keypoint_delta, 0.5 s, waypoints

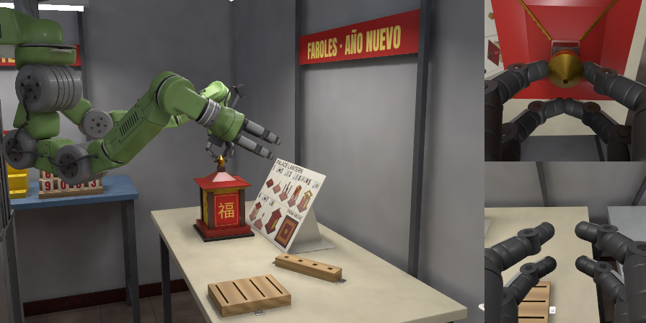R 58 141 1038, 81 50 30, 35 0 -94, 18, tips 18 -17 147, 18 17 146, -18 17 146, -18 -17 147. L -93 283 1769, 0 100 -1, -96 0 -28, 25, tips 18 20 145, 18 -20 145, -18 -5 141, -18 4 140. Base. Camera 576, 0 17 99, 100 2 0

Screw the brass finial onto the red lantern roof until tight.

R500500500498500504501500495t500500500i500500500m500499500r500500500 L519500494520500535476500467t500469484i500544474m500527483r500474482 B500500500
